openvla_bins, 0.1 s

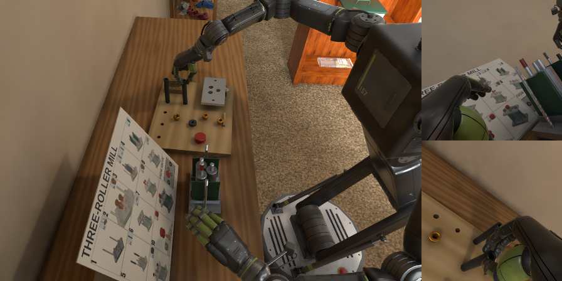R -96 -221 1138, -5 66 75, -99 -10 2, 7, tips 15 38 123, 24 58 124, 4 60 125, -10 40 61, -21 39 56. L -8 221 785, -57 -6 82, 44 82 37, 96, tips 15 12 123, 21 -106 124, 4 -106 125, -13 -107 122, -28 -104 102. Base. Camera 839, 5 -67 -74

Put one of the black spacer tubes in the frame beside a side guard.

128 128 128 128 128 128 0 127 127 129 128 129 129 128 128 128 128 128 127 128 128 128 128 128 128 128 128 128 255 128 128 128 128 128 128 128 128 128 128 128 128 128 128 128 128 128 128
